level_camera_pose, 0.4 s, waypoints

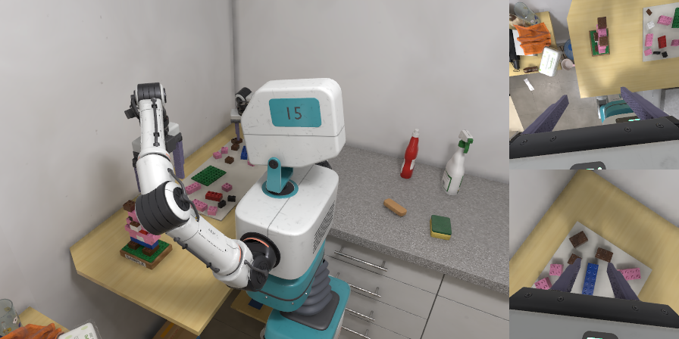R -44 926 1702, 2 95 32, 100 0 -5, 64. L -243 625 873, 0 100 0, 46 0 89, 128. Base. Camera 1004, 0 55 84, 100 0 0
R489732676502595532600500495064 L439656468500600500546500589128 B500500500

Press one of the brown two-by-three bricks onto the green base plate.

R496738684509594533597500474064
